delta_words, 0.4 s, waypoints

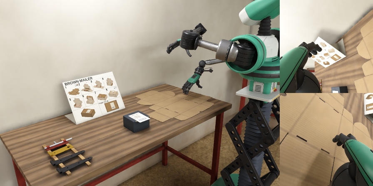R 403 656 1800, 4 100 4, -81 6 -59, 96, tips 15 -36 106, 21 130 107, 4 130 108, -13 131 104, -31 125 83. L 258 340 1673, -30 87 -40, 87 8 -49, 96, tips 15 32 110, 21 -124 112, 4 -125 113, -13 -126 109, -29 -119 90. Base. Camera 1559, -1 34 94, 100 3 0

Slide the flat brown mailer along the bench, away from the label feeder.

R right 4 down 42 away 1 tipaway 1 ccw 3 tipright 1t500500500i500500500m500500500r500500500l500501501 L right 67 down 65 near 18 tipaway 2 cw 1 tipright 4t500488508i500515510m500514510r500514509l501512509 B500500500
